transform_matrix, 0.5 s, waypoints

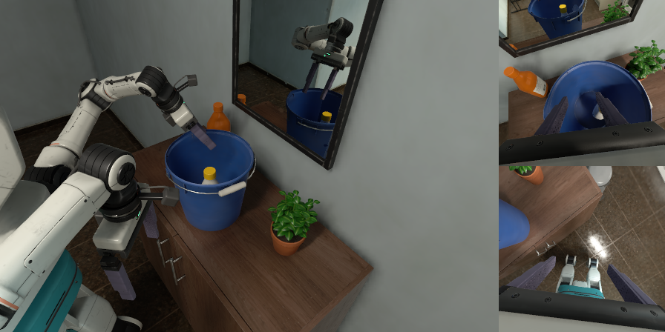R 371 36 319, 0 0 -100, 0 -100 0, 128. L 412 489 302, 44 29 -85, 55 -83 1, 68. Camera 597 -281 891, -4 74 -67, 99 10 5
right matrix: 1.000 0.000 0.000 0.371 0.000 -1.000 0.002 0.036 0.000 -0.002 -1.000 0.319; gripper: 0.128
left matrix: 0.704 0.554 0.444 0.412 0.473 -0.832 0.289 0.489 0.530 0.007 -0.848 0.302; gripper: 0.068

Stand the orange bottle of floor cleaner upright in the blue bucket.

right matrix: 1.000 0.000 0.000 0.371 0.000 -1.000 0.001 0.037 0.000 -0.001 -1.000 0.319
left matrix: 0.385 0.879 0.281 0.390 0.711 -0.476 0.518 0.683 0.589 0.001 -0.808 0.301; gripper: 0.096
